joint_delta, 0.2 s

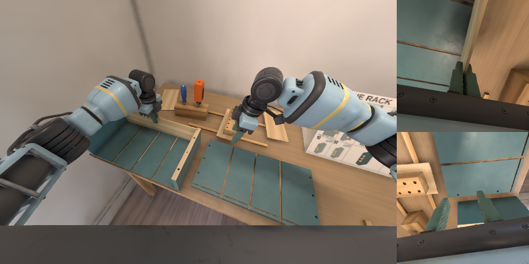R joints 103 38 -76 105 84 -89 -13, 500 -139 177, 4 17 -98, -98 22 0, 50. L joints 97 20 -66 55 65 -93 -81, 650 211 99, 1 0 -100, 94 -35 0, 3. Torso joints 420. Base. Head 0 50. Camera 184 0 563, 64 0 -77, 0 -100 0

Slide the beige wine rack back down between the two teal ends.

R500500500500500500500501 L498499500499499502499527 B500500500
